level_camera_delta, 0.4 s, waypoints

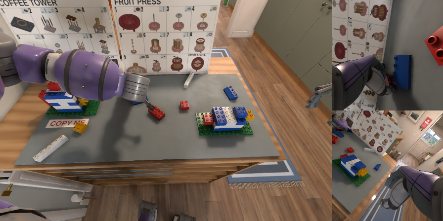R 406 273 185, 0 100 0, -23 0 97, 40, tips 15 19 124, 23 74 125, 6 75 125, -10 40 66. L -174 412 389, -65 74 17, -25 0 -97, 15, tips 15 -26 125, 15 -70 126, 7 -43 74, -10 -40 66. Base. Head 15 55. Camera 434, 0 82 57, 100 0 0

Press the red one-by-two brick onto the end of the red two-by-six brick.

R501499500500501500501t500500500i500501500m500501500r500500500 L500492500500500500485t502476492i503524493m500500495r500500495 B500500500 E498500
